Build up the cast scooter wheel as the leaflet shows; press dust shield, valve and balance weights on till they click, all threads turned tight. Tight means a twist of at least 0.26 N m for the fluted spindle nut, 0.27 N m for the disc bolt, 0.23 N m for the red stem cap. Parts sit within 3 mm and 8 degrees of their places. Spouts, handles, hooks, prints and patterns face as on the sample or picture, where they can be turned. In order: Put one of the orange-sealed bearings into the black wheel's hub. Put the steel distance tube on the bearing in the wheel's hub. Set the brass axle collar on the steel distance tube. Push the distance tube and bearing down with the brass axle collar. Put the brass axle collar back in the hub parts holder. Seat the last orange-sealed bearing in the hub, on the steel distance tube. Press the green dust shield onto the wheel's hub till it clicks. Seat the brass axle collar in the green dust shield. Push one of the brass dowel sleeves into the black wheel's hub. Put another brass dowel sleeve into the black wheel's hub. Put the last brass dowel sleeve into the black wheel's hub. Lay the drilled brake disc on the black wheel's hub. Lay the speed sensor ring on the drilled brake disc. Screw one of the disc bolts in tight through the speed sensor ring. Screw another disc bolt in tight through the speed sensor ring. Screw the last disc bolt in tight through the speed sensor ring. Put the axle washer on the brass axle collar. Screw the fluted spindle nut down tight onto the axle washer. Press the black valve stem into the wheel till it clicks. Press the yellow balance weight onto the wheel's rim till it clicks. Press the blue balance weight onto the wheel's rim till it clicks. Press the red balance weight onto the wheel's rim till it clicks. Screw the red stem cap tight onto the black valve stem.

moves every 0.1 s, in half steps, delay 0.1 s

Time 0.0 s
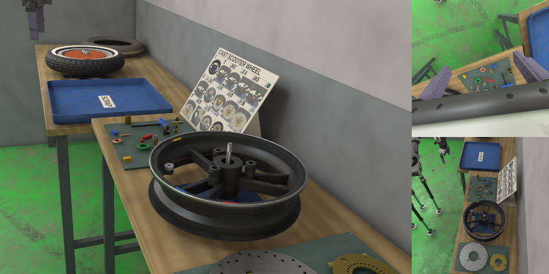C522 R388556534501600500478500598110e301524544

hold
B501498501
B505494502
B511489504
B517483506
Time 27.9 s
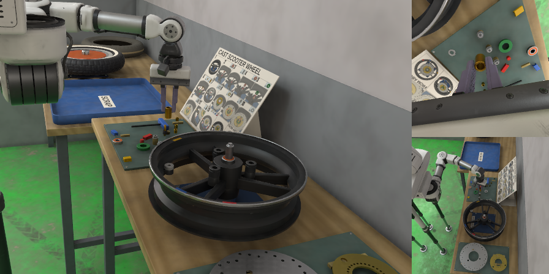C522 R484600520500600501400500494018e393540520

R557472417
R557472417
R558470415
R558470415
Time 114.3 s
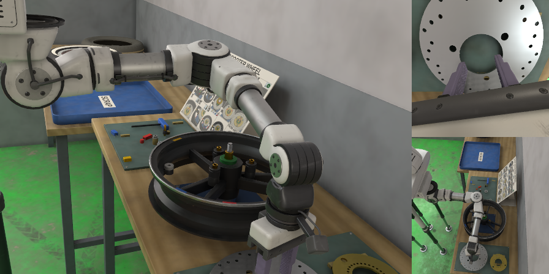C522 R540629384500600500418501443049e506552466

R500538500
R500524500500500500525
hold
R500500500
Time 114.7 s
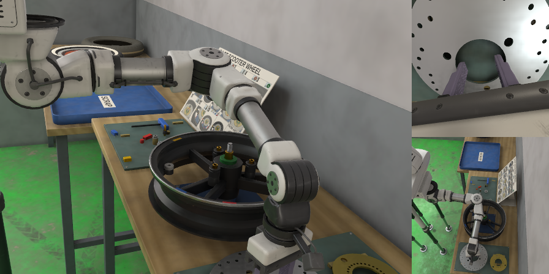C522 R540635384500600500418501443049e506555465

hold
hold
hold
hold
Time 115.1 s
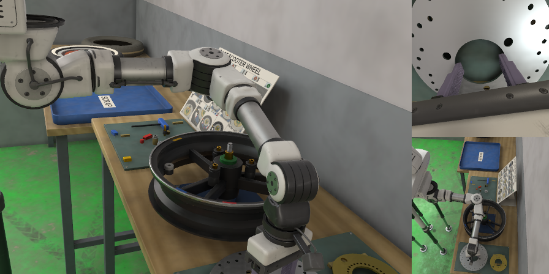C522 R540635384500600500418501443063e506555465

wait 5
R500486500
R500470500
R501440498
R500414500
R499398504
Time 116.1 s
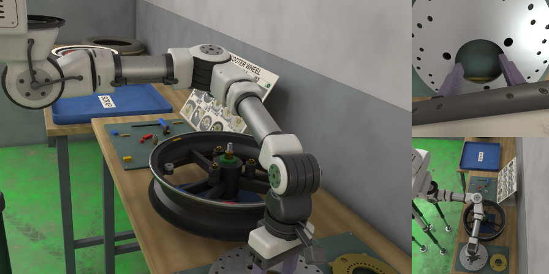C522 R540627384500600500418500443063e506550466

R498394510
R495392518
R493394529500502500500
R490402543500504500500
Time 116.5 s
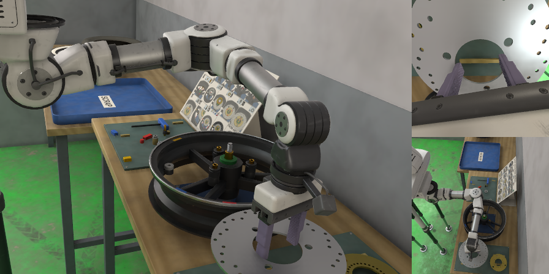C522 R540605387500600500418500443063e502538471

R489410558501506498500e466462551
R486422572501506498500
R484436582500506500500
R482450592500506500500
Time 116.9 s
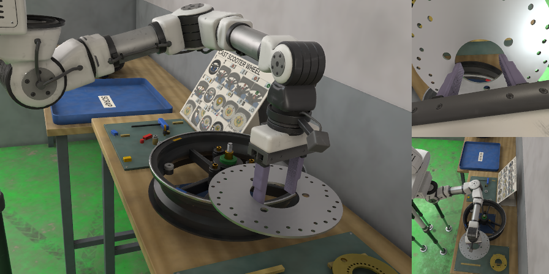C522 R537588400501600500415501447063e493531483

R482462598500506500500
R479474601500508500500
R479482601500508500500
R480486604499508502500
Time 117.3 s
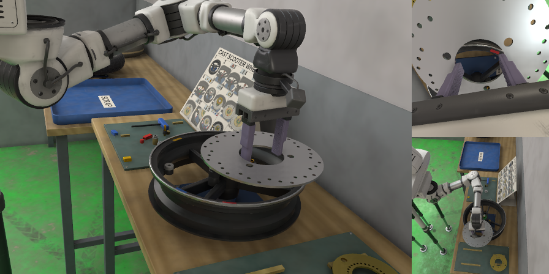C522 R532581422501600500412501452063e480531499

R480488604501506503500
R481488602500506500500
R479492601500508500500
R479500601500508500500
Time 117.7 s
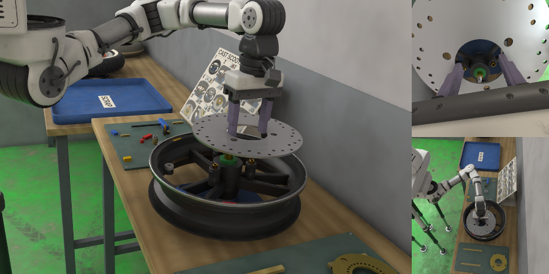C522 R528580444501600500410500457063e464534512

R482514594500506500500
R486540570502504501500
R491558541
R495550518500500500500
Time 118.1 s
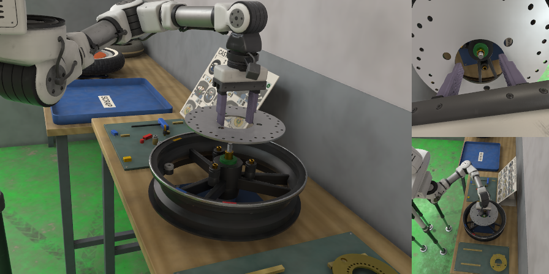C522 R524587462500600500408500462063e453540518

R499530504
R498510499
hold
hold
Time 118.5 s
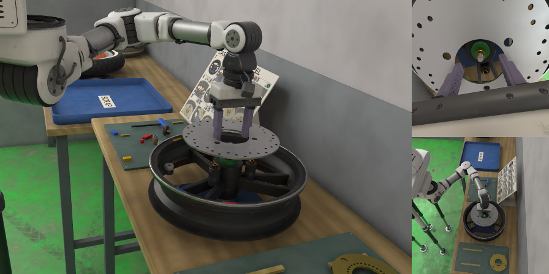C522 R524594464500600500408500462063e452543519

hold
R500494500
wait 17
R500504500
R500516500
R499530497e504522501
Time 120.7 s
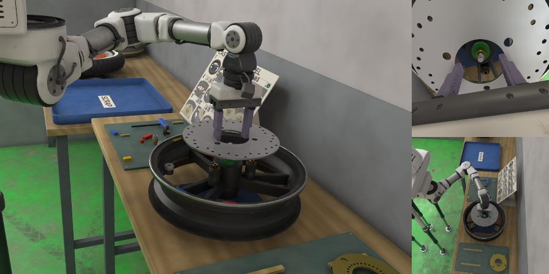C522 R524595464500600500408500462063e452543519

R499536497499500502500
R498534499
R498526499
R498516499
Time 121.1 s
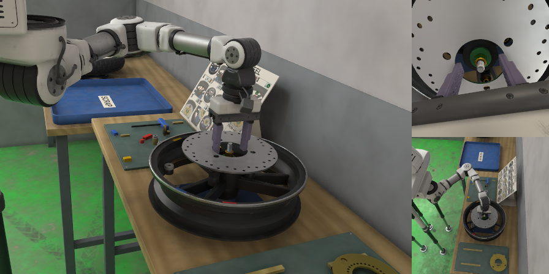C522 R524604463500600500408499462063e453549520

R500508500
R500504500
R498504499
R498504499
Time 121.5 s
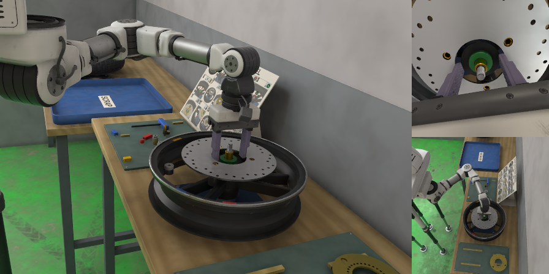C522 R524608463500600500408500462063e453551520

R500502500
R500500500
hold
hold
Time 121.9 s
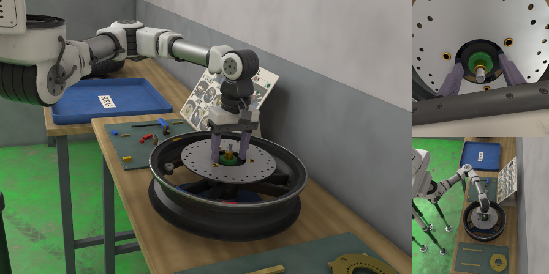C522 R524608463500600500408500462063e453551520

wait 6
R500500500499500502490
R500500500499500502490
R500500500499500502490
hold
R500500500499500502496
hold
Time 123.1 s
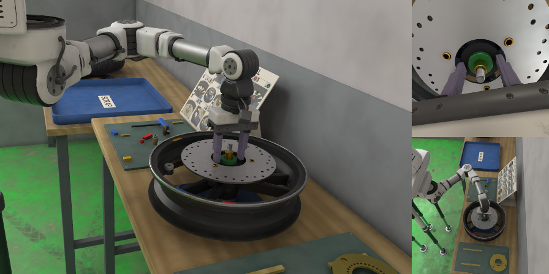C522 R524608463500600500408500462055e453551520

hold
hold
R500486500
R500472500
R500454500
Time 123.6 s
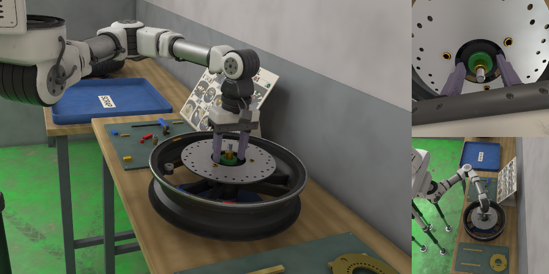C522 R524606463499600500408499462055e453549520

R500438500
R503428497
R511432489500500500468
R535464464500496500500
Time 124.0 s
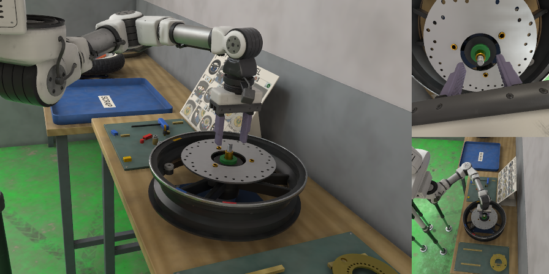C522 R524593463500600500408500462055e454542518

R561500442500494500500
R574522430500492500500
R575524428501492498500
R575524428501492498500
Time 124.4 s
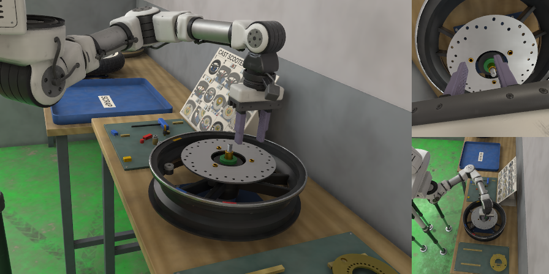C522 R537593450499600500410499457033e472541508

R575524428501492498500
R575524428499494497500
R575524428499494497500
R574526430501492498500e568522423
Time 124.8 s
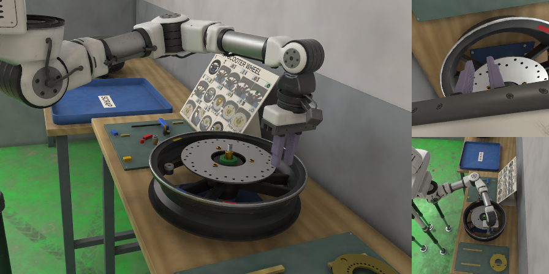C522 R554598434499600500412500452023e489543493

R575526428501492498500
R575526428498492499500
R574524430499492497500
R574524430501492498500
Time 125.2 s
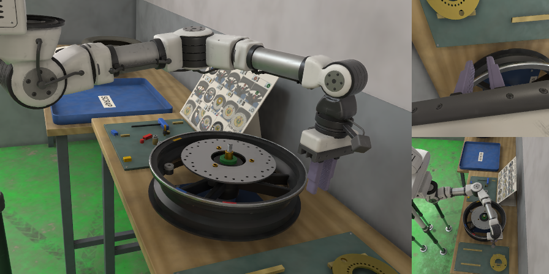C522 R570603419499600500415499447023e502547474

R575526428501492498500
R573538432501494498500
R566550439499494497500
R549564456
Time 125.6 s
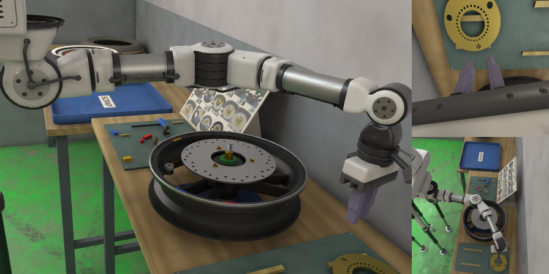C522 R585610404499600501418500443023e510552450

R529574475501498498500
R514562490501498498500
R505540498
R502518501
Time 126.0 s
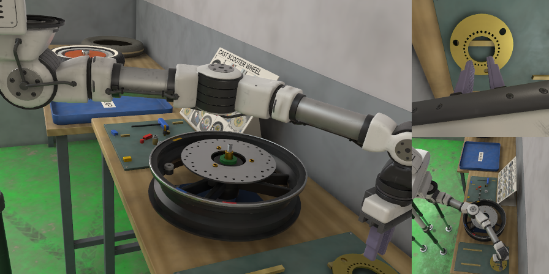C522 R591624399500600501419500441023e511559441

hold
hold
hold
R498510495
R495522490500502500500
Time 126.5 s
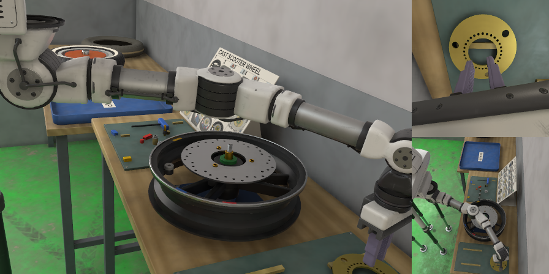C522 R591625399500600501419500441023e511560441

R497536492
R499544497
R500538500
R500524500500500500526
